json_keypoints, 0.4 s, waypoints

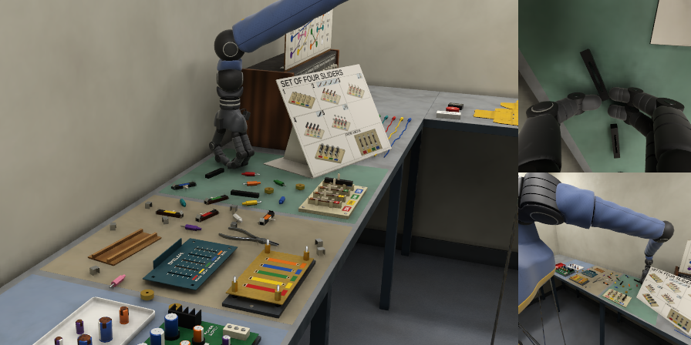R 637 -860 853, -1 1 -100, -60 80 1, 10, tips 0 -17 159, 15 16 160, -15 16 160. Base. Camera 902 998 1465, -18 -93 -32, -98 18 2
{"arm": {"points": [637.8, -860.7, 972.6, 646.2, -872.0, 852.5, 628.1, -847.9, 852.7], "thumb": [0.0, -16.8, 158.8], "index": [15.2, 15.8, 159.9], "middle": [-15.2, 16.0, 160.3]}, "base": [0.0, 0.0, 0.000]}

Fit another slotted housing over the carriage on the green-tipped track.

{"arm": {"points": [637.8, -860.6, 972.5, 644.0, -869.2, 852.4, 630.1, -850.6, 852.6], "thumb": [0.0, -16.6, 159.1], "index": [15.2, 14.3, 160.3], "middle": [-15.2, 7.9, 160.3]}}
